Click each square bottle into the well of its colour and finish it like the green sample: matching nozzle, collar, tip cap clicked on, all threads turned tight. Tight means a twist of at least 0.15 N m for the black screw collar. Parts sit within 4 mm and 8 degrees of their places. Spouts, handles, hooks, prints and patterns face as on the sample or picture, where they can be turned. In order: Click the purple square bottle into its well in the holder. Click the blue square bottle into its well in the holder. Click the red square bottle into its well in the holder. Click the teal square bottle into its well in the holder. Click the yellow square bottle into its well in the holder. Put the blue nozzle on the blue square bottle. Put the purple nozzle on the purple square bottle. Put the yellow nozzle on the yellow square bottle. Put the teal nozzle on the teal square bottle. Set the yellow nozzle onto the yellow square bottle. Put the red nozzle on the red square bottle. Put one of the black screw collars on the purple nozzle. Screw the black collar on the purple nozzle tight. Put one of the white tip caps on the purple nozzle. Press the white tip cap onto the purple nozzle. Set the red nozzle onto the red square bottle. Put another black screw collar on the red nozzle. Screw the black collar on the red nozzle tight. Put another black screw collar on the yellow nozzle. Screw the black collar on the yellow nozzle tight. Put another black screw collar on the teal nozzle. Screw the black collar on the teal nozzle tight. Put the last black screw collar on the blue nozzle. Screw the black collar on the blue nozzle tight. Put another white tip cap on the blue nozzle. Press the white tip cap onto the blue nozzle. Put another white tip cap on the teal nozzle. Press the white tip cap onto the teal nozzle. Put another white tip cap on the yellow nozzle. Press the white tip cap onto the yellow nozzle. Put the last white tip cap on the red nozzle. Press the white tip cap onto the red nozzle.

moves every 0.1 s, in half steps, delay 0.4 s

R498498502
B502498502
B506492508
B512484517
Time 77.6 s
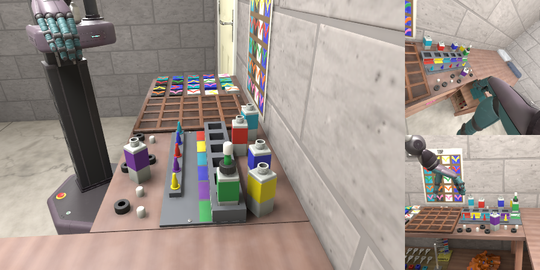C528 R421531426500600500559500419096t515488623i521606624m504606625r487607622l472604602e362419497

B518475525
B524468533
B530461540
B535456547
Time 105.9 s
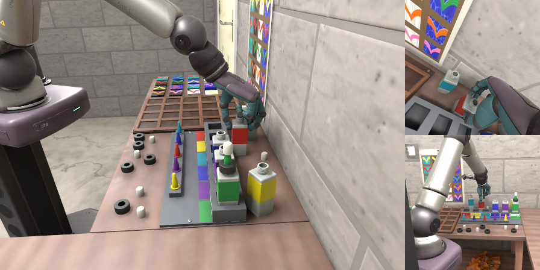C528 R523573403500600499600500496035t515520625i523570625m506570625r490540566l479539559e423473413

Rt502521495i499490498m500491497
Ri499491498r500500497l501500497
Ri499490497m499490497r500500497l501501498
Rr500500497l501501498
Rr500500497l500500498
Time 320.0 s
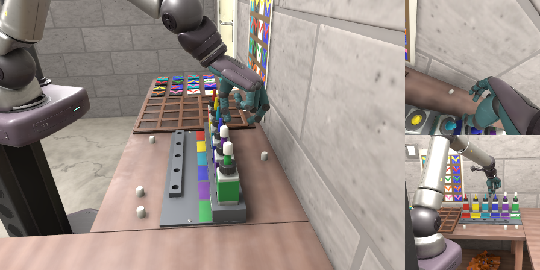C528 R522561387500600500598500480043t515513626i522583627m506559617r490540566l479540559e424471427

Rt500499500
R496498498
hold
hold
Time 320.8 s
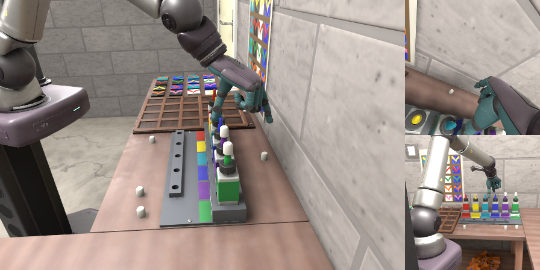C528 R522561387500600500598500480071t515488623i515606624m506543574r490540566l479540559e424470427

R525530513510542495500t500511500i500489500
R525534511510544495500t500512500i500487500
R525538513508544496500t500514500i500488500
R525540513508544494500t500511500i500495500
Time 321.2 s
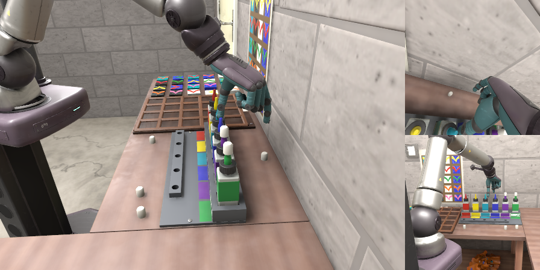C528 R525561388501600503594500466051t515500625i515589625m506543574r490540566l479540559e428473433

R525544515508544494500t500509500i500495500
R525548513508544492500t500500499i500495500e546564568
R525554513508542492500t500506499i501487498m500500498r500501498l500500499
R523558513506542492500t500501500i500498500m500501500r500501500l500499501
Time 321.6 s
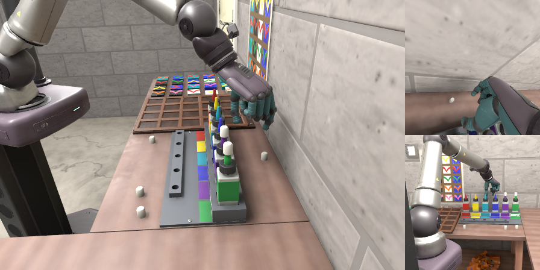C528 R529567390504600508584501445031t515513624i515576625m506543574r490540566l479540559e433477440

R519558511506536494500t501510499i501493498m500500499r500500499l500500499
R515554509504528494500t500500501i499505501m500500501r500500501l500500501
R508536504502516496500
Rr500500501
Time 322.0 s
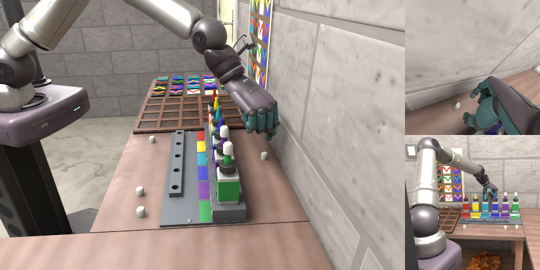C528 R534575393511599510567500426020t515520624i515568625m506543574r490540565l479540559e441487451

hold
hold
R496516500t500507500i500494500
R496530500
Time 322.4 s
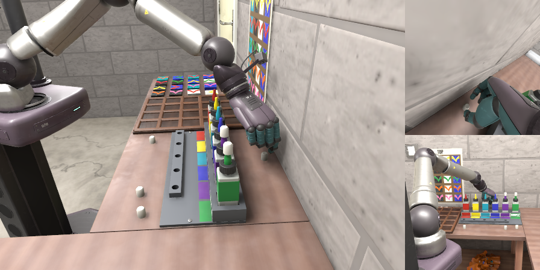C528 R537585394516598510552500415017t515524624i515569625m507543574r490541566l479539559e446498458

R496532500t500507500i500494500
R498520500t500506500i501494500
Rt500505500i501494500
R498504498t500505500i501494500
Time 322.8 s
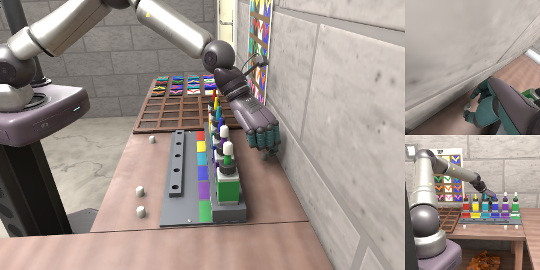C528 R537586394517598510552500414014t515526625i515568626m507543574r490540566l479539560e446498458

Rt500502499i500498499
Rt500506498i500494498r500500499l500500499
Rt500510497i501490497m500500497r500500497l500500497
Rt501512496i502488496l501500497
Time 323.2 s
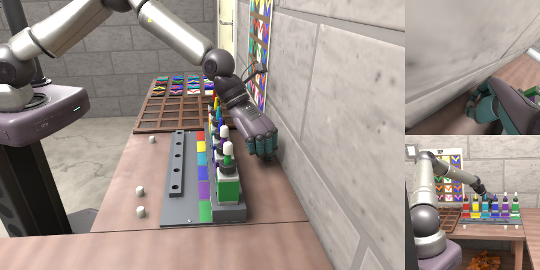C528 R537590395517598510552500414004t515532625i516561626m507543574r490540566l479539560e447500458

Rm500500497r500500497
Rt501513496i502488496m500500497r500500497l501501498
Rt501512496m500500497l501501498
R496494500m500500497r500500497l500500498
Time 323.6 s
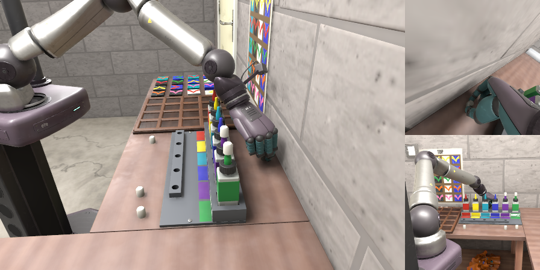C528 R537590394517598510552500414003t515533625i516559626m507544572r490540564l478539558e448501458

R492468496500494500500m500500497l500500498
R486436493500488500500m500500497r500501497l500500498
R471406484500478500500
R457394474500470500500m500500497r500501498l500501498
R444392467500464500500
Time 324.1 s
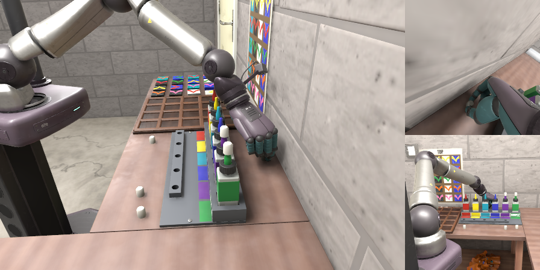C528 R537590394517598510552500414002t515534624i516559625m507544568r490540561l479540555e448501458

R436392464500462500500m500501498r499501498
R432396462502462500500e413408419
R428398460502462500500e412422425
R424408458500462500500
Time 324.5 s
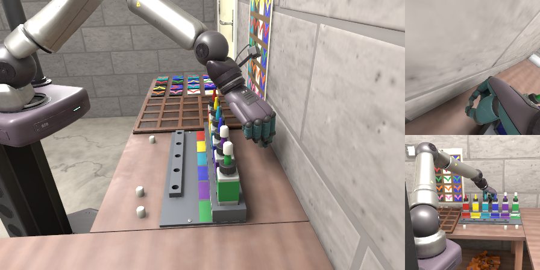C528 R532575392515598512563500422002t515534624i516559625m507544564r490541557l479541552e438483449

R424424458500464500500
R438462467500470500500
R459498476502478500500
R477516489
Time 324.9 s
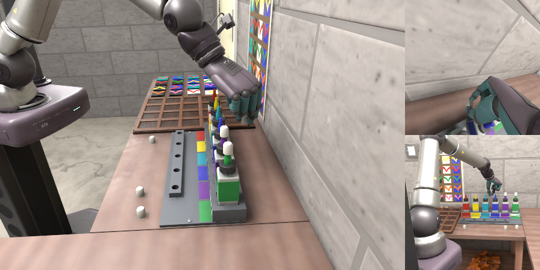C528 R522560386512598515577500436003t515534624i516559625m507545563r490542556l478541551e426471439

hold
hold
hold
hold
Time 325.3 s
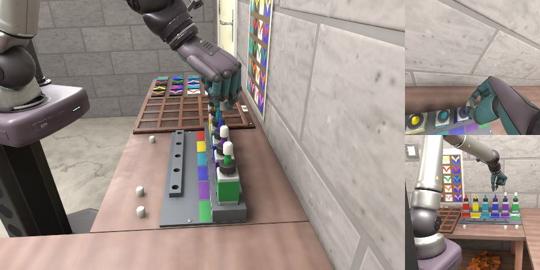C528 R511551381509598517587500451003t515534624i516559625m507545563r490542556l478541551e415465429

R500508498498500498500
R500514498496500498500
R498516498
R498514500
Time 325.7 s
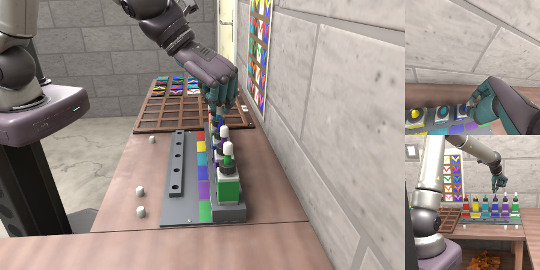C528 R510553380509598518588500453003t515534624i516559625m507545563r490542556l478541551e415464428

R498512500
R498514500
hold
hold
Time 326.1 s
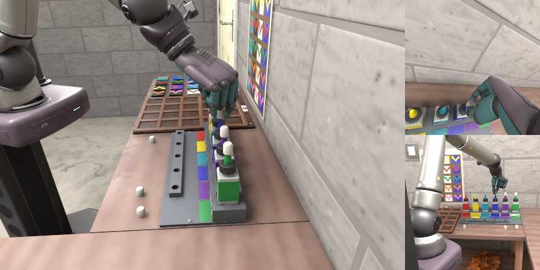C528 R510555380510598516588499453003t515534624i516559625m507545563r490542556l478541551e415465427

hold
R498500500500498498500t500509498i501491497r500501500
Rt500503499i500497499
Rt500499500i500501500r500499500
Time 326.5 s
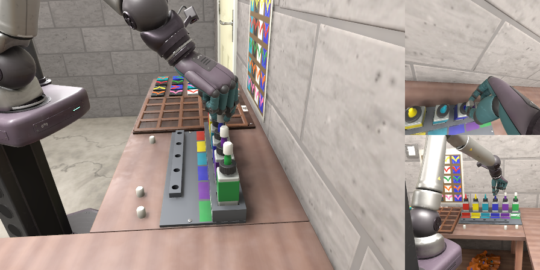C528 R510557380510598516588499453003t515534624i516559625m507545563r490542556l478541551e416465427

R498496500500500500500t500497500i500503500r500499500
R498486500t500495500i499505500
R500476498t500493500i499507500m500498503r500500503l500499502
R508468496494502504500t500496500m500497505r500499504l500498505
R516468493488500507500i500502500m500499507r500499507l500499504
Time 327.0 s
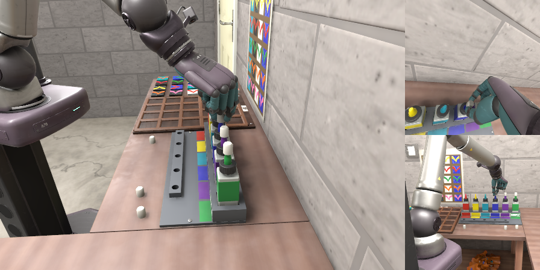C528 R510557380510598516589498454004t515533624i515560626m507545563r490542556l478541551e416465426

R526478491483500511500
R530490490483500511500m499500504r500500504l501500502
R522502493486500509500m499500502
R510506495m500500502r500500502
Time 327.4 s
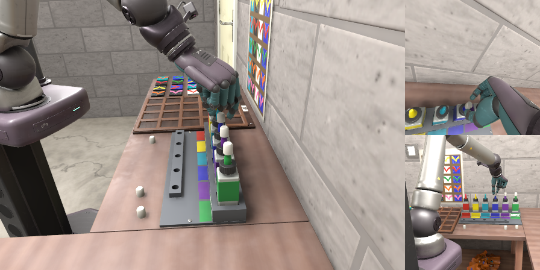C528 R511554380510598515588499453013t515526624i515567626m507543566r490541559l478540554e415465427

R498512498m500501502l500500502
R496518498
R496528500m500501502
R498538500
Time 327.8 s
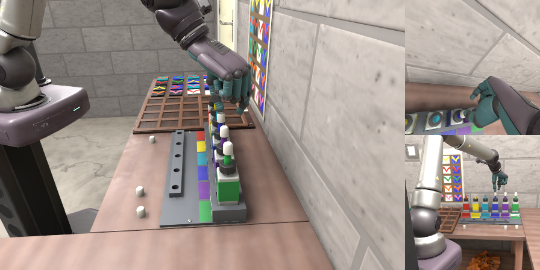C528 R516552378503600505589500454013t515526624i515567626m506542572r490540565l479539557e421468432

R498540500t499498501
hold
hold
Rt499497502
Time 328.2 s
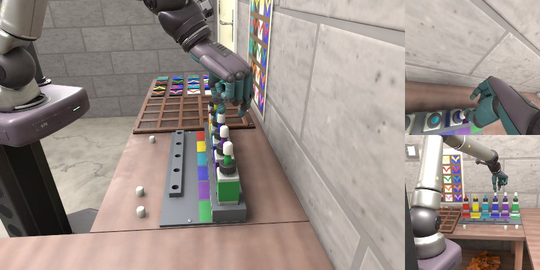C528 R515553378503600505589499454012t516528624i515567626m506543573r490540566l478539559e421468432

R498538500500500500500
R498536500t499493502i500503500
R498518500t499492502
R496498500t499491502i500503500
R484472493498494500500t498490502
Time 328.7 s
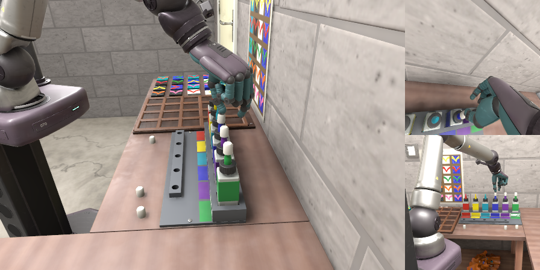C528 R515553378503600505588500453012t516528624i515567626m506544574r490540566l478539559e422468432

R467450484498490498500
R436458462498484498500t500497500
R411490445498482500500t501503499
R396532434498480500500t501504499e455480450
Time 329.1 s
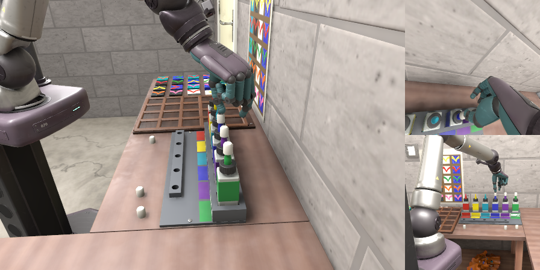C528 R515553377502600505589501454020t515522626i515571626m506544574r490540566l478539559e421468432

R396556432496478500500
R398572436496478500500
R404580437496478500500
R408586439496478500500
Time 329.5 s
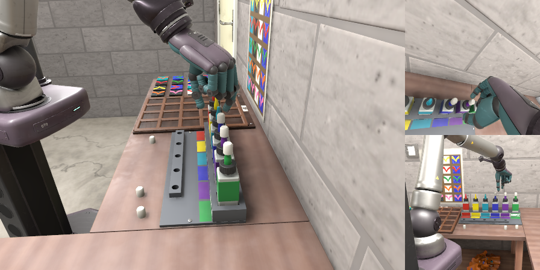C528 R505548371501600504592500462022t515520625i515571626m506544574r490540566l478539559e414464428

R413592443496478500500t500501500
R417598449496478502500
R427600454496480500500
R446590467498482500500
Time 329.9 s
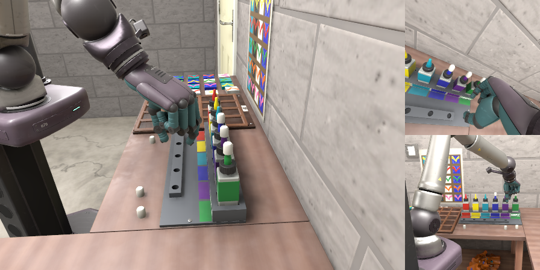C528 R486562359501600502597500475020t515522625i515571626m506544574r490540566l478539559e407463415

R465574478498486500500e509530445
R481544491
hold
R496504500
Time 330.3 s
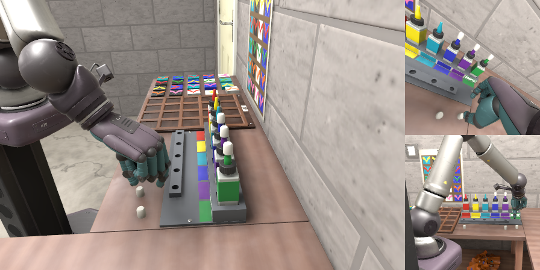C528 R474577351500600500599500486019t515523625i515571626m506544574r490540566l478539559e406466405

hold
hold
hold
hold
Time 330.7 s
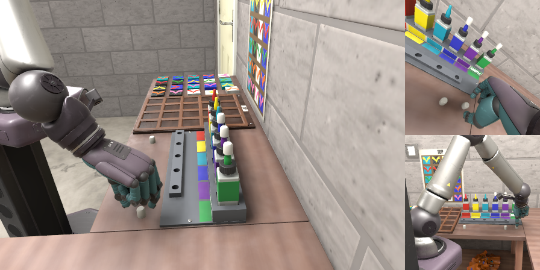C528 R471585349500600500600500491019t515523625i515571626m506544574r490540566l478539559e407470398

R500498502
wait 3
R498514500t500507500i500494500
R498528500
R498532500t500507500i500494500
R500522502t500506500i500494500
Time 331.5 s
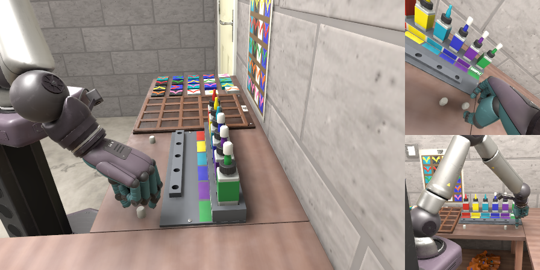C528 R471585349500600500600500490019t515523625i515571626m506544574r490540566l478539559e407470398

Rt500506500i500494500
Rt500506500i501493500
R498500500t500502499i501496499
Rt500506498i501494498m500500499
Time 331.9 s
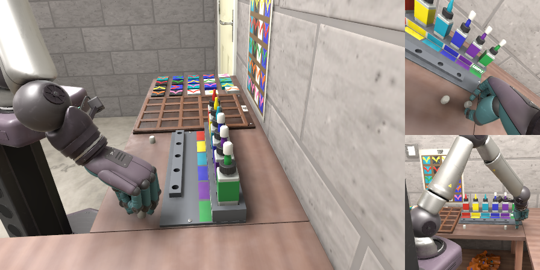C528 R471589349500600500600500490009t515530625i515565626m506544574r490540566l478539559e408471395

R498502500t501510496i501490496m500500497r500500497l501500498
Rt501514496i501488496
Ri502489496m500500497r500500497l501501497
Rm500500497r500500497
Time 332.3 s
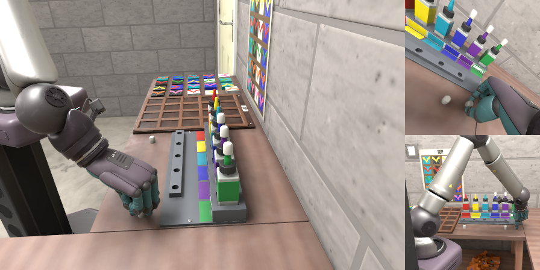C528 R471590349500600500600500490004t515533625i516560626m506544574r490540566l478539559e408472395

Rt502512496m500500497l500500498
R500494502m500500497r500500497l500500498
R507472510
R515446521m500500497r500501497l500501498
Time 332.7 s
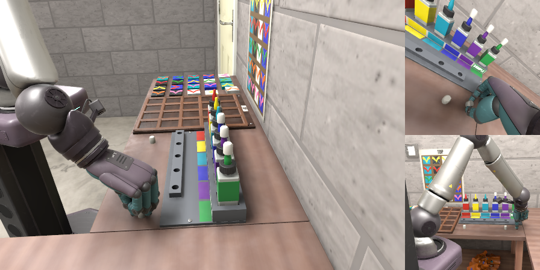C528 R471590349500600500600500490002t515534625i516560625m507544570r490540562l479540556e408472394

R532426542
R548420561500498500500m500500497r500501498l500501498
R558420575
R562422579m500501497r500501498l500501498
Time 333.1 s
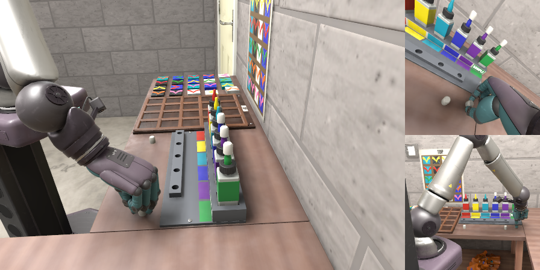C528 R472588350500600500600500490002t515534624i516560625m507544568r490540560l479540554e408472395

R563424581
R563426581
R565428581
R565430583
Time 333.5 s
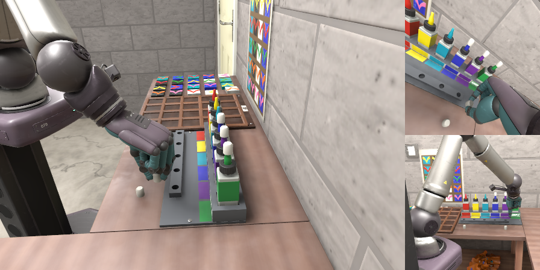C528 R482573362500600500600500491002t515534624i516560625m507545564r490541557l478542551e407465409

R567434582
R567438586
R569446586
R565458583e521504547
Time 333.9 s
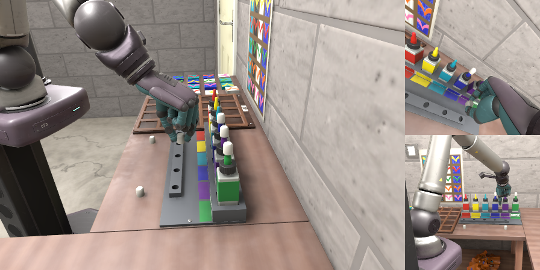C528 R492562374500600500600500491003t515534624i516560625m507545563r490542556l478542551e406462417

R552486565e526508535
R534510542
R515518521
hold
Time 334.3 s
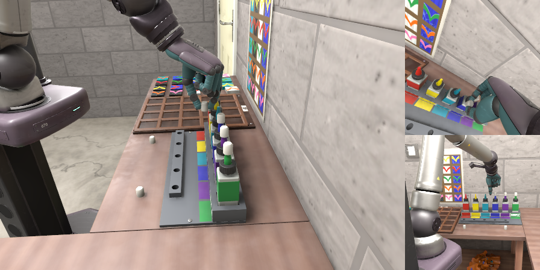C528 R504552388500600500600500491003t515534624i516560625m507545563r490542556l478542551e407461426

hold
hold
R498500498
hold
